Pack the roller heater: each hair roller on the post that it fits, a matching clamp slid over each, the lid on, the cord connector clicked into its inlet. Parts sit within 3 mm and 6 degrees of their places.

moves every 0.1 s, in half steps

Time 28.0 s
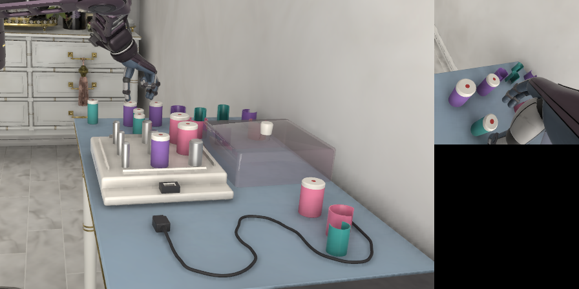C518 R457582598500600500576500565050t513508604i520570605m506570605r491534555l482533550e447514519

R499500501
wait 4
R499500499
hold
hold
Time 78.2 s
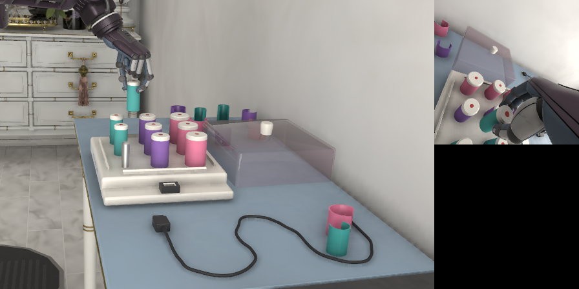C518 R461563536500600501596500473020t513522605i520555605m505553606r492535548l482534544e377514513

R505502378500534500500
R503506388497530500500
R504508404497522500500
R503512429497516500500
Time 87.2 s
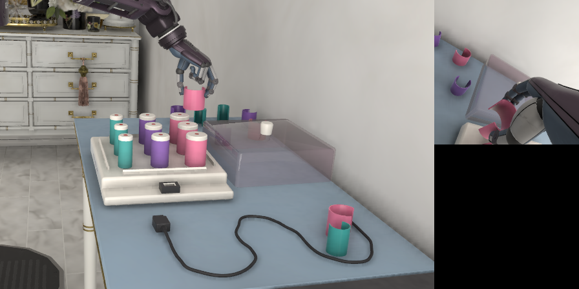C518 R492569563500600501600500495042t513512605i520566605m505566606r492534548l482535544e413509530

R492458388499504501500
R490468389500504500500
R491488399499504499500m500491498r500501499l500500499
R494508413
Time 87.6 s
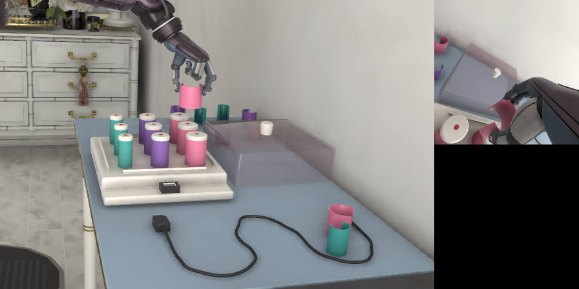C518 R491564540500600501600500492042t513512605i520566605m505566606r492535547l482535543e404509523

R495528445499502501500
R497532473500502500500
R499524493e503500500
R499510499e504498502
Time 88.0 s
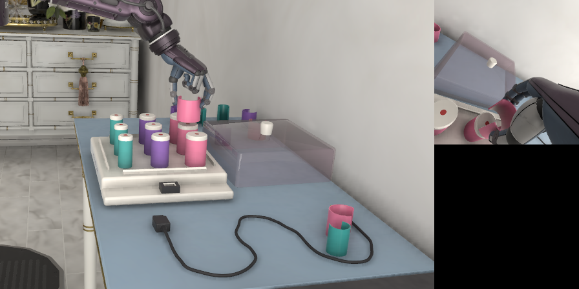C518 R490569534500600501600500491042t513512605i520566605m505566606r492535547l482535542e403510523

Re503496500
R497500503
hold
hold
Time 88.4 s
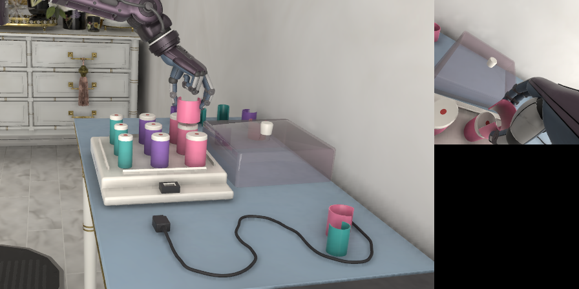C518 R490569534500600500600500491042t513512605i520566605m505566606r492535547l482535542e403510523

R498506504
R500516506
R500534506500500503500
R500552503
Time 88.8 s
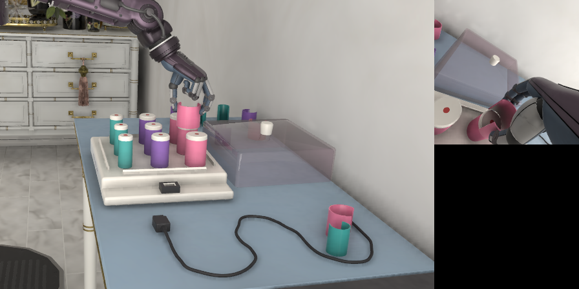C518 R490572535500600500600500492042t513512605i520566605m505566606r492535547l482535542e404510523

R499570501500500500500
R499578501
R497562503
R499538501
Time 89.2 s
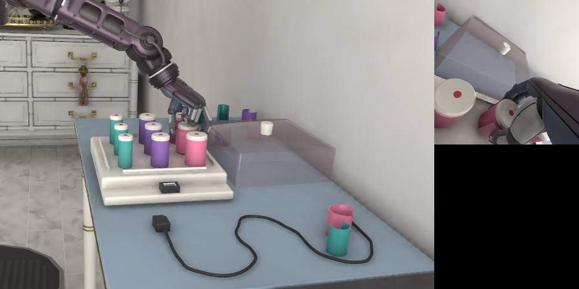C518 R491586535499600501600501492042t513512605i520565605m505566606r492535547l482535542e407514526

hold
R499504501
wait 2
Rt502515498i499493500m500493499
R499500501t501505500i500498500m500498500
Rt500499500i500501500m500501500
R499498501t500497500i500503500m500503500
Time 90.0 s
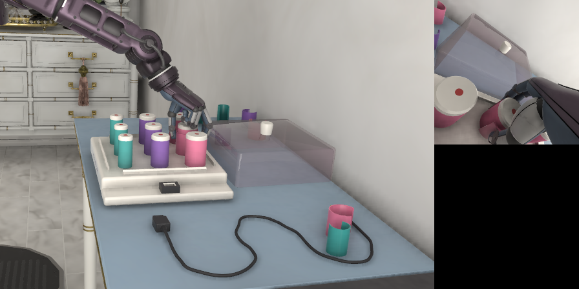C518 R491587535500600501600500492044t513510605i520566605m505567606r492535547l482535542e407514526

R499488501t500495500i500505500m500505500
R497470503t500494500i500507500m500507500r500500501l500499503
R498446510500498500500t500497500i500504500m500504500r500499505
R496434522500494500500r500499504l501498505
